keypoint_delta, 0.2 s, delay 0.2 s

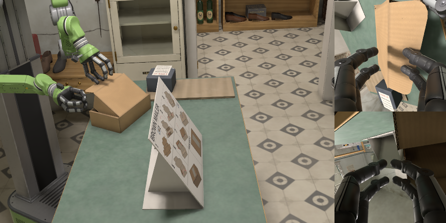R -403 840 1609, 78 11 -61, 62 -15 77, 5, tips 19 -12 146, 18 8 145, -18 11 147, -18 -10 146. L -318 770 1709, 49 82 -29, -70 57 42, 42, tips 18 29 146, 18 -29 146, -18 -29 146, -18 29 146. Base. Camera 949, -3 49 87, 100 6 0

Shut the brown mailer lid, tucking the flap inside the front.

R504466459473591515483581514t500500501i500504501m500502500r500498501 L500500500497503502503498498t500501500i500500500m500500500r500500500 B500500500
